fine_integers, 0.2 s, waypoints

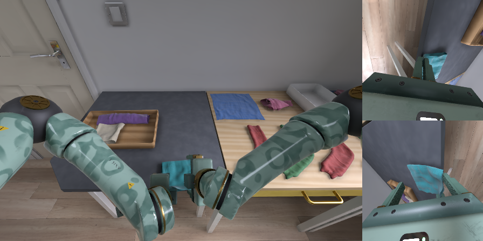R 430 -31 48, 57 25 -78, -80 -2 -60, 98. L 397 55 19, 57 0 -82, 82 0 57, 4. Base. Head 0 42. Camera 193 0 501, 74 0 -67, 0 -100 0
42979,-3148,4822,-18569,16762,-3635,9802,39730,5540,1935,18748,18843,5853,430,0,0,0,-16,7331

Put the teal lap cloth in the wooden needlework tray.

42984,-3149,4821,-18569,16763,-3635,9802,39390,5536,1708,18737,18839,5861,26,-8,2,-1,-23,7336
